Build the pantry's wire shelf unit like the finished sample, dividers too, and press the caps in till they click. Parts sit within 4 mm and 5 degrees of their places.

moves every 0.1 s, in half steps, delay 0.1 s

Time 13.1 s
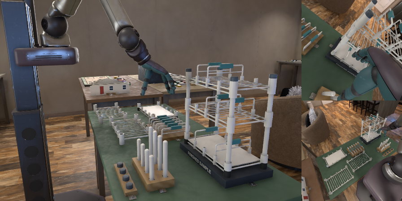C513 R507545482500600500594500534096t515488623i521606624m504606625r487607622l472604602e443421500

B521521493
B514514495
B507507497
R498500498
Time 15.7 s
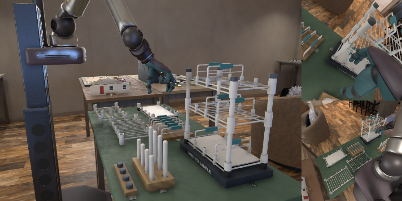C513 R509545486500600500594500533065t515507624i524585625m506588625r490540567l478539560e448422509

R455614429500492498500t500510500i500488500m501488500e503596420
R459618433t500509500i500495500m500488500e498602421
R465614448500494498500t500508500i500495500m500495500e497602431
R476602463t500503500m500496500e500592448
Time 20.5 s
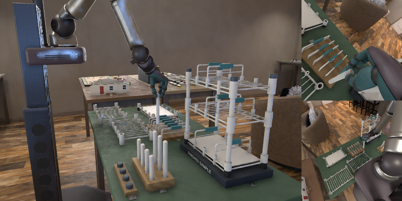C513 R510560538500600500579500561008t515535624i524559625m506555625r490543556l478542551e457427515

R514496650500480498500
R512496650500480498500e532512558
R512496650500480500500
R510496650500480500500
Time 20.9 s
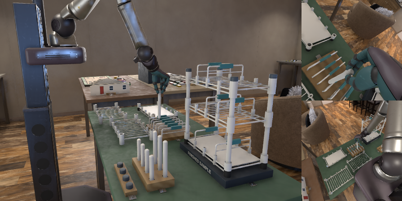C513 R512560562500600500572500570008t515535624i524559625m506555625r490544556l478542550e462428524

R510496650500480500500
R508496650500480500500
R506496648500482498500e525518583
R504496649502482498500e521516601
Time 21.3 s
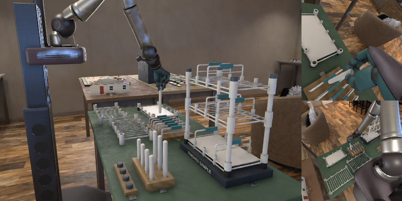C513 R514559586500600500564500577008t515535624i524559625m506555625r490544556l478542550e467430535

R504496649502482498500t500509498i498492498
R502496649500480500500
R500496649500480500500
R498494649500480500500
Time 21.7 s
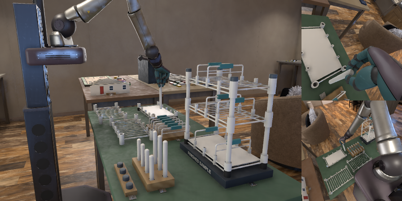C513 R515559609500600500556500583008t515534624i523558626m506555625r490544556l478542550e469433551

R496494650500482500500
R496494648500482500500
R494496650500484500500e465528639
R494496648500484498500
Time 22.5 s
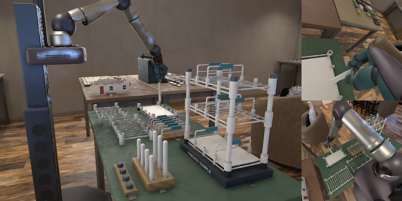C513 R514559657500600500538500592008t515534624i523558626m506555625r490544556l478542550e460440597

R493496644500486500500e452582591
R492504632500488498500e464590575
R492514614500490498500t502510497i499493497m500498499e474596558
R494526578
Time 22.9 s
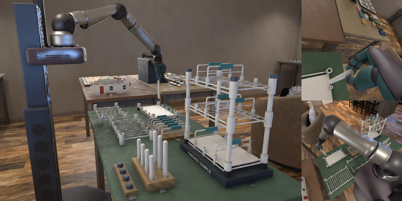C513 R514559680500600500531500595008t514534624i523558626m506555625r490544556l478542550e452452612

R495532548502496498500
R496524522502498500500
hold
hold
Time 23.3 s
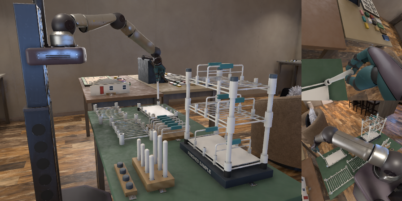C513 R513563691500600500528500596008t515534624i524558625m506556625r490544556l478542550e450463617

hold
hold
hold
hold
R499498494
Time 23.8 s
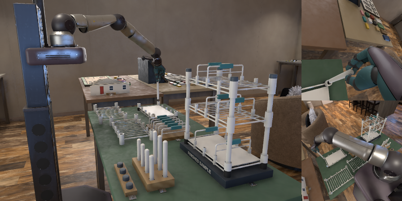C513 R513564691500600500528500596008t515534624i524558625m506556625r490544556l478542550e450464617

R499498492
hold
hold
hold
R503504492
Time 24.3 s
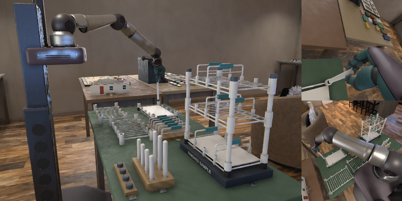C513 R513564691500600500528500596008t515534624i524558625m506556625r490544556l478542550e451464616

R503512488504500500500
R503520488
R501524492
R498526496
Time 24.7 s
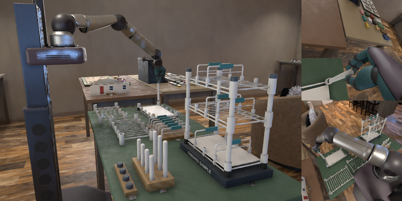C513 R514566690500600502528499596008t515534624i524558625m506556625r490544556l478542550e452465616

R498528496
R498530496
R498530496
R500522498
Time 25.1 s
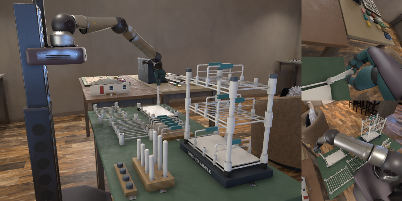C513 R514571690500600502528498596008t515534624i524558625m506556625r490544556l478542550e452469615

R500518496
hold
hold
hold
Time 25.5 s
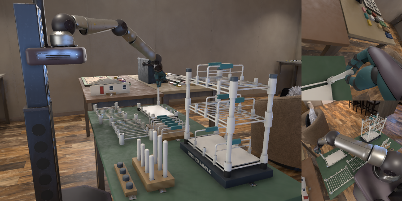C513 R514574690500600502528498596008t515534624i524558625m506556625r490544556l478542550e453473615

R496498498t503510497i498492497
hold
Rt503508498i498493498m500499500
Rt501504499i499497499
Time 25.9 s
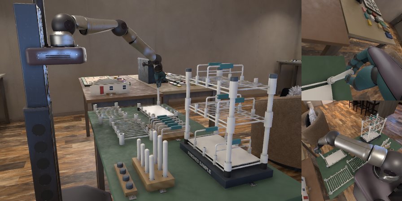C513 R514574690500600502528498596008t515534624i524558625m506555625r490544556l478542550e453473615

R498496496t499500500i501500500m500500499
R498494496t499498500i500502500m500502500
R498492496t500496500i500504500m500505500
R498482498t500491499i500508499m500512500r500499502l500499501
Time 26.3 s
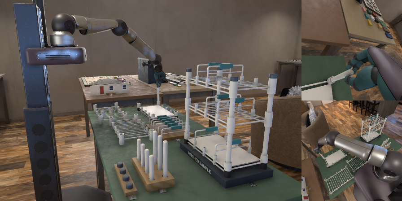C513 R514574689500600502528498596012t515532624i524560626m506557625r490544556l478542550e453472615

R498468498t500494500i500507500r500496504l501498505
R500452486m500506500r500499504l501499504
R498440464500502500500r500498504l501499505
R498446427500506500500r500500506l501499504e518402464
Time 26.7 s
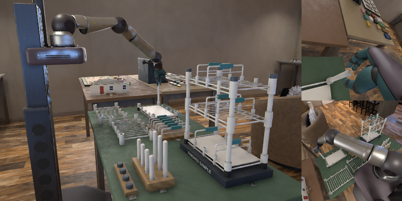C513 R514569689500600502528498596027t515526624i524568625m506568625r490541560l478540554e452469615

R496462391500508500500l500499504
R493480362500510502500l500499502
R490494348500510502500r500500502l500500501
R489498344498512502500e552428389
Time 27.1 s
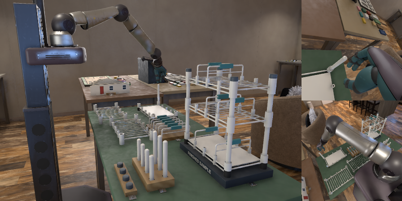C513 R514564673500600502532498595027t515526624i524568626m506568625r490541565l478539559e457453608

R489502344498512500500e556442375
R489502344498514500500
R489502344500512500500
R489502344500514500500
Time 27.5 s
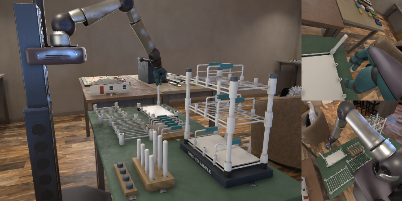C513 R512564648500600502539499592027t515526624i524568626m506568625r490540566l478539559e465442588

R491502342500514500500e538490329
R491502342498514500500e530504314
R491502342498514502500e515508321
R489502344500514500500e497494361
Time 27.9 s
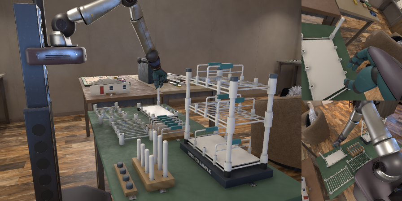C513 R511565624500600501546499589027t515526624i524568626m506568625r490540566l478539559e472440561

R489504344500516500500
R488504346500516500500
R488504346498516500500
R489504344500516500500
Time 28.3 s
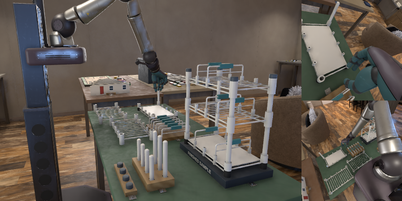C513 R510565599500600501554499584027t515526624i524568626m506568625r490540566l478539559e471437541

R491504344500518500500
R491504344500518500500
R490504346500518500500
R491504344498518500500
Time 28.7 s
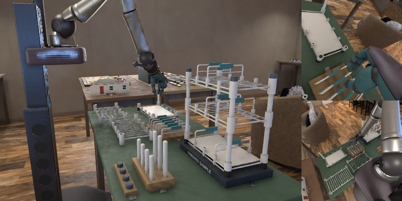C513 R509566575500600501561499579027t515526624i524568626m506568625r490540566l478539559e467435529

R490502346498516500500
R490502346498516500500e472494445
R490502346500516502500e474498447
R490504346500516502500
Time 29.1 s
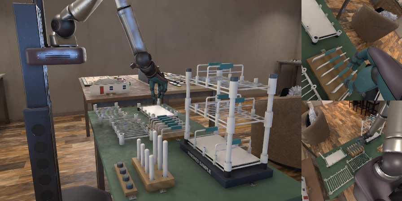C513 R508566550501600501568499573027t515526624i524568626m506568625r490540566l478539559e462433519

R490504346500516502500
R490504346498516500500
R490502346498516500500
R490502346498516500500e481518456
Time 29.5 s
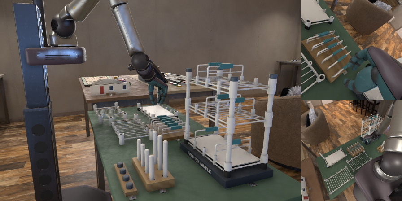C513 R507567526500600501575500567027t515526624i524568626m506568625r490540566l478539559e459433511

R490502346500516500500
R492502346500516500500
R490502346500514500500
R490502346498514500500e487538456
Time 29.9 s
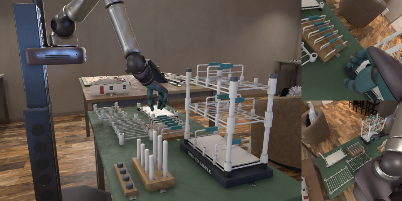C513 R506568501500600501580500560027t515526624i524568626m506568625r490540566l478539559e456436505

R490502346498512500500e485542454
R490504346498512500500e483548452
R490506346500512500500
R491518362500512500500
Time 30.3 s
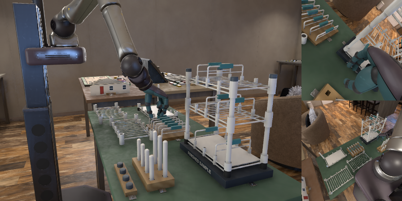C513 R505568477500600500584500554027t515526624i524568626m506568625r490540566l478539559e454443498

R492536387
R492550421498506500500
R497554457
R496544481
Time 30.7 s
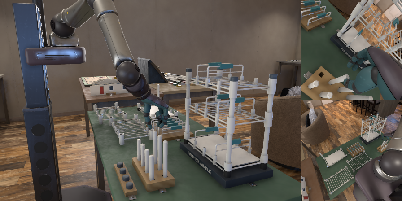C513 R504574459500600501586500550027t515526624i524568626m506568625r490540566l478539559e452454491

R498526496
hold
hold
hold
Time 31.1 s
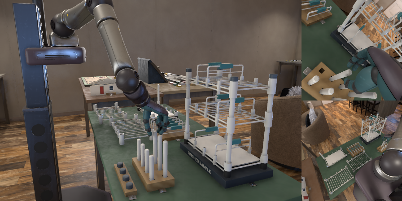C513 R504579457500600500587500550027t515526624i524568626m506568625r490540566l478539559e452460489

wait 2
R498498504
R497498506
hold
R497498506
hold
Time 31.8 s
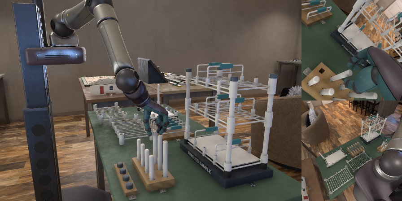C513 R504579458500600500587500550027t515526624i524568626m506568625r490540566l478539559e452460490

hold
hold
R498502502t500505500i500494500m500496501
R498504504
R498506504t500505500i500494500m500495500
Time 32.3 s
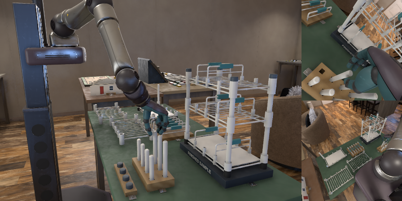C513 R504579458500600500587500550022t515528624i524565626m506566626r490540566l478539559e452460490

R498504502t500504500i500494500m500494500
R498504502t500504500i500494500m500494500
R498504500t500505500i500494500m500494500
R496504502t500501500i500494500m500494500
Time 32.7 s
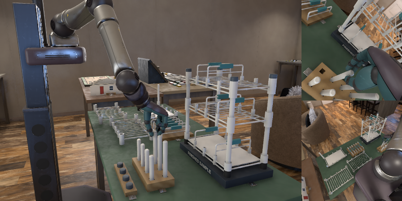C513 R504580458500600500587500550011t515533625i524558626m506559626r490540566l478539559e452461490

R496504502t500504499i499498499m500498499
Rt501509497i499497498m500498498r500500498l501500499
R498500502t501514495i499496497m500497497r500500497l501500497
R498484502i499495498m500495498r500500497
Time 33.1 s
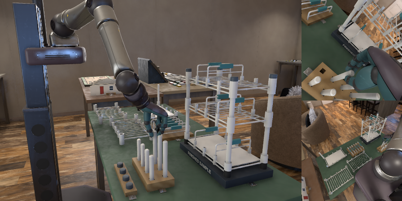C513 R504580458500600500587500550008t515534624i524556626m506558625r490540565l479539559e452461489

R498466504t501511497i498494498m500495498r500500497l501500497e492470499
R497438512500498498500t501510497r500500497e491444507
R495422530500496498500m500494497r500500497l500501498e494424517
R489428567500490500500r500500497l500500498e499416528
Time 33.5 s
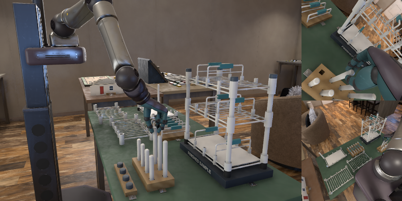C513 R504575459500600500587500550008t515535624i524557626m506558625r490540561l479539555e452457490

R484448607500484500500
R481470635500478500500r500501497l500501498
R478482648500476500500
R480488653500474500500e508446541
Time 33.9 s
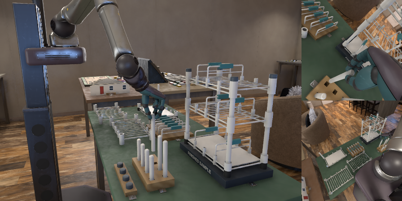C513 R502567475501600500582500557008t515534624i524557626m506558625r490541558l479540552e452444495

R477490654502474502500r500501499l500501499e508452541
R477492654502472502500
R478492652502470500500
R478490652500470500500m499495498r499501499
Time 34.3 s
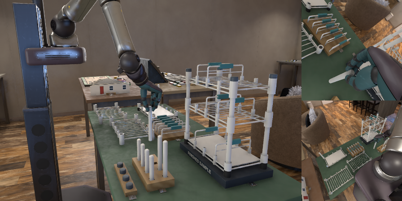C513 R499566499500600500573500569008t515534624i524557626m506558625r490542557l478541551e453436502

R477490654500468500500e511470543
R477490654500468500500
R477492654500468500500
R478492652500466500500
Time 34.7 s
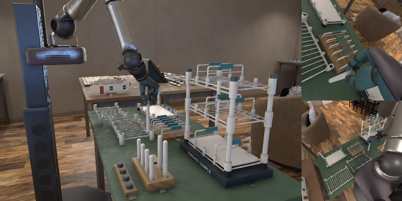C513 R496565523500600500560500580008t515535624i524557626m506558625r490542556l478542551e455431509

R478492652500466500500e522486553
R478490652500466500500e522490553
R478490652502466500500
R476492652502466500500
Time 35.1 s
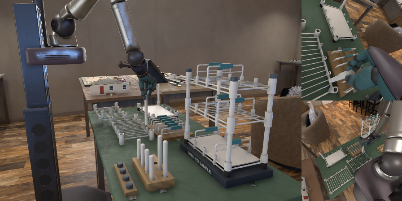C513 R493564547500600500544500590008t515535624i524557626m506558625r490542556l478542551e458428517

R478492652502464500500
R478492652500464500500e528500575
R478490652500464500500
R478492652500466500500
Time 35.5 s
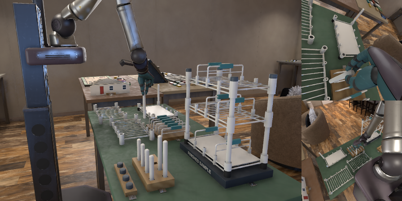C513 R490563571500600500526500597008t515535624i524557626m506558625r490542556l478542551e463427528

R478492652500466500500
R478492652502466498500
R478492652502466498500e513506608
R478492652502468500500e506508611
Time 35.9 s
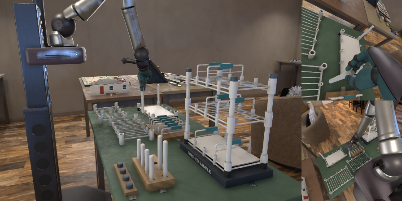C513 R487562596500600500507500600008t515534624i524557626m506558625r490542556l478542551e466428543

R478490652500468500500e499508621
R478490652500468500500e493510624
R478490650500468500500e487512625
R478492650500470500500
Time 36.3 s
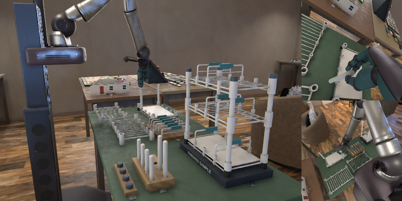C513 R483561620500600500489500599008t515534624i524557626m506558625r490542556l478542551e467429562

R478492650500470500500
R478492650500472498500
R478492650502472498500e466532613
R478490648502474498500e464538607
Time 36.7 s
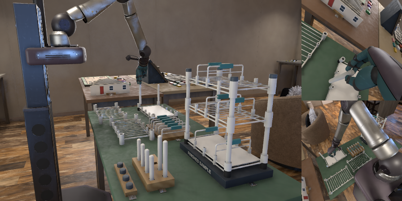C513 R480560644500600500473500596008t515535624i524557626m506558625r490542556l478542551e463432582

R480492647502476500500e463544601
R481500635500480500500e466550591
R483510617500482500500
R487522583500486498500
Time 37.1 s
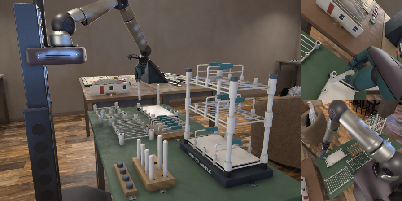C513 R477559667500600500461500592008t515535624i524557626m506558625r490542556l478542551e457438599

R490528551
R495524524
R497514508502498500500
hold
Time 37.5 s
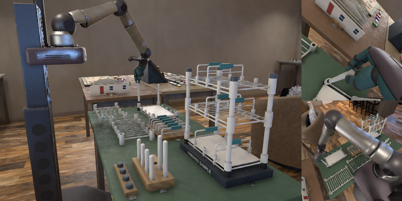C513 R476564676500600500456500590008t515535624i524557626m506558625r490542556l478542551e455445606

hold
hold
hold
hold
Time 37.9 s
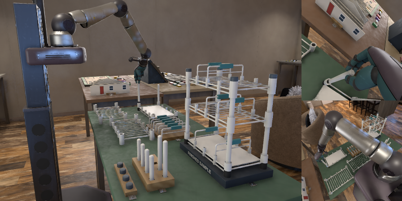C513 R476564676500600500456500590008t515535624i524557626m506558625r490542556l478542551e455447607

R499498494
hold
R501496494
Rt500510497
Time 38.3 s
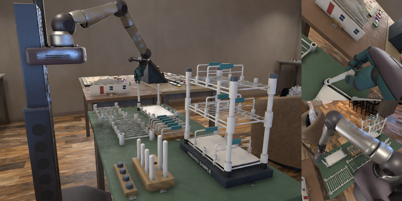C513 R476564676500600500456500590008t515535624i524557626m506558625r490542556l478542551e455446606

hold
R498498496
hold
hold
R498504498500500502500
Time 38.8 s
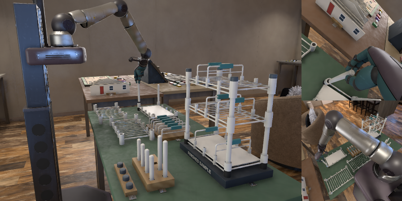C513 R476564676500600500456500590008t514535624i524557626m505558625r490542556l478542551e455446606

R498512498
R498520498502500504500
R498524496502500502500
R498526496
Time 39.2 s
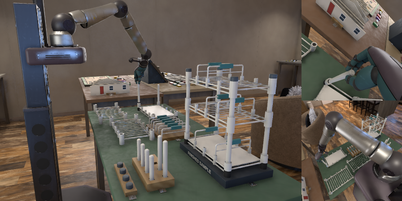C513 R476566676499600500456499590008t514535624i524557626m505558625r490542556l478542551e456448606

R498528496
R498530498
R498530498
R498526498
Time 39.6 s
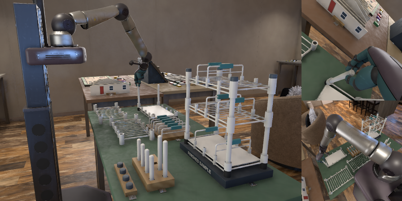C513 R476570675498600501456499590008t514535624i524557626m505558625r490542556l478542551e457452607

R500518498
hold
R500504498
R498500498
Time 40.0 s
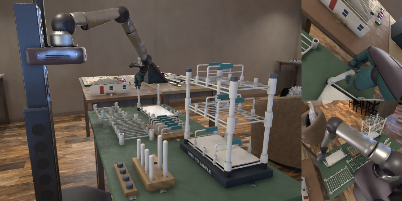C513 R476574676498600501456499590008t514535624i524557626m505558625r490542556l478542551e457455607

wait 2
R498498498t500506498i499496498m500498499
R498496498t500501500i500499500m500499500
R498494498t500498500i500502500m500502500
R498490498t500496500i500504500m500504500
R498478496t500491500i501511500m500510500r500499502l500499501
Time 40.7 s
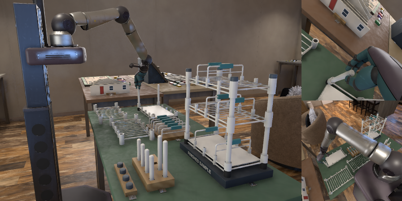C513 R476574676498600501456499590010t514533624i524557626m505559626r490542556l478542551e457455608

R499462494t501492500i500510500r500500504e499472490
R501446474500504500500t501496500r500499503l501498505
R506440448500508500500i499502500m501501500r500499506l501499504
R510452409500514500500t500501500
